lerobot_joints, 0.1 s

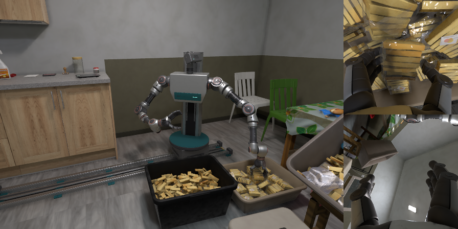R joints 29 34 -63 96 -16 43 15, 481 12 634, 0 97 26, -71 -18 68, 122, tips 0 -71 145, 23 69 147, 0 69 147, -23 69 147. L joints 43 56 -111 52 111 -28 88, 362 677 167, 0 0 -100, 16 -99 0, 83, tips 0 54 144, 23 -46 146, 0 -47 146, -23 -48 146. Torso joints 348. Base. Camera 1946 387 1205, -91 -27 -33, -29 96 0
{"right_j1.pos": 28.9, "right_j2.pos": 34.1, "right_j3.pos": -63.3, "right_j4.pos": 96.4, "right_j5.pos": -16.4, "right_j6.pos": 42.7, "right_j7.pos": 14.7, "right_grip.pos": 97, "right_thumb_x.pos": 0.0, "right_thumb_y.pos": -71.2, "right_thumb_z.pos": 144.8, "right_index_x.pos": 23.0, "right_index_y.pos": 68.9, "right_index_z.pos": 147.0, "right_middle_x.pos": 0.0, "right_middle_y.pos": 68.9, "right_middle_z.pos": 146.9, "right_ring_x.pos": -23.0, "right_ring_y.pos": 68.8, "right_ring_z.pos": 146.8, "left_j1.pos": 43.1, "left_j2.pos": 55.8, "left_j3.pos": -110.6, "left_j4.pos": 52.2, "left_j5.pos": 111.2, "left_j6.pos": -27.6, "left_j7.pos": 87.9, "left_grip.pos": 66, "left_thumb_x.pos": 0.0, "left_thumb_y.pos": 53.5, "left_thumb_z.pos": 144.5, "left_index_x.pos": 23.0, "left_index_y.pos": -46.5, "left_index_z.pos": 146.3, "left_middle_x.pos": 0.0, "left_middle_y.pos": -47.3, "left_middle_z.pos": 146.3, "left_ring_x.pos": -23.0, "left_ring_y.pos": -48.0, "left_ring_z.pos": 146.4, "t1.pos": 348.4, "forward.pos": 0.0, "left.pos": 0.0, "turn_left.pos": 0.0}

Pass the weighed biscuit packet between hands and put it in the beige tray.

{"right_j1.pos": 28.9, "right_j2.pos": 34.1, "right_j3.pos": -63.3, "right_j4.pos": 96.4, "right_j5.pos": -16.4, "right_j6.pos": 42.7, "right_j7.pos": 14.7, "right_grip.pos": 97, "right_thumb_x.pos": 0.0, "right_thumb_y.pos": -70.5, "right_thumb_z.pos": 144.8, "right_index_x.pos": 23.0, "right_index_y.pos": 68.0, "right_index_z.pos": 147.0, "right_middle_x.pos": 0.0, "right_middle_y.pos": 68.0, "right_middle_z.pos": 146.9, "right_ring_x.pos": -23.0, "right_ring_y.pos": 68.7, "right_ring_z.pos": 146.9, "left_j1.pos": 42.2, "left_j2.pos": 54.9, "left_j3.pos": -109.5, "left_j4.pos": 50.5, "left_j5.pos": 111.9, "left_j6.pos": -27.9, "left_j7.pos": 86.7, "left_grip.pos": 54, "left_thumb_x.pos": 0.0, "left_thumb_y.pos": 43.6, "left_thumb_z.pos": 144.8, "left_index_x.pos": 23.0, "left_index_y.pos": -41.0, "left_index_z.pos": 146.3, "left_middle_x.pos": 0.0, "left_middle_y.pos": -41.7, "left_middle_z.pos": 146.2, "left_ring_x.pos": -23.0, "left_ring_y.pos": -41.4, "left_ring_z.pos": 146.4, "t1.pos": 348.4, "forward.pos": 0.0, "left.pos": 0.0, "turn_left.pos": 0.0}
